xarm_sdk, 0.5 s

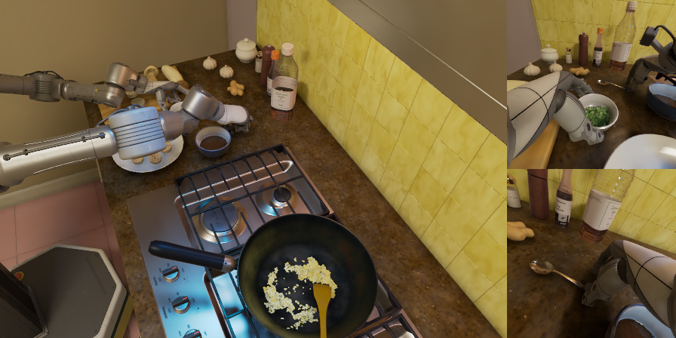R 833 -196 916, 18 20 -96, 89 -45 7, 11, tips 17 32 122, 18 71 124, 7 47 80, -11 44 71. L 715 -30 941, 16 -63 -76, -99 -10 -12, 76, tips 11 -5 134, 26 -99 135, 7 -94 135, -11 -47 60. Camera 285 -993 1814, 40 52 -76, 79 -61 1
right.set_servo_cartesian([833.2, -195.6, 916.3, 176.0, -15.0, 64.1])
right.set_gripper_position(94)
right.move_thumb(16.6, 31.7, 121.7)
right.move_index(17.6, 71.3, 124.2)
right.move_middle(7.0, 47.4, 80.0)
right.move_ring(-10.7, 43.6, 71.1)
left.set_servo_cartesian([714.6, -29.8, 941.1, -170.7, -39.8, -90.0])
left.set_gripper_position(619)
left.move_thumb(11.1, -4.8, 133.8)
left.move_index(26.1, -99.5, 135.2)
left.move_middle(6.9, -93.6, 135.1)
left.move_ring(-10.8, -46.6, 60.3)

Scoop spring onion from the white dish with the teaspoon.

right.set_servo_cartesian([828.7, -185.4, 926.5, 175.9, -15.0, 64.1])
right.set_gripper_position(96)
right.move_thumb(16.3, 31.4, 122.5)
right.move_index(17.4, 70.8, 124.1)
right.move_middle(7.0, 47.5, 79.4)
right.move_ring(-10.7, 43.6, 70.9)
left.set_servo_cartesian([714.7, -29.9, 941.4, -170.7, -39.8, -90.0])
left.set_gripper_position(497)
left.move_thumb(11.1, -20.7, 133.8)
left.move_index(25.7, -92.8, 136.3)
left.move_middle(7.1, -86.5, 134.3)
left.move_ring(-10.7, -45.9, 60.6)
